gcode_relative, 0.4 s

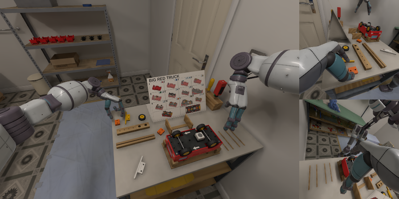R 608 -387 206, 0 1 -100, -93 36 0, 119, tips 18 -19 150, 31 140 150, 6 144 153. L 730 235 53, -57 -17 -80, -29 96 0, 28, tips 21 -24 153, 22 -91 155, 9 -55 92. Base. Camera 195 2 662, 75 2 -66, 2 -100 0

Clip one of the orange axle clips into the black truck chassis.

T1 G91 G1 X0.0 Y-0.3 Z-0.3
T2 G91 G1 X0.2 Y-0.2 Z-2.3 A0.0 B0.0 C0.0 S27.0
T2 M100 (middle) 0.0 0.9 0.4
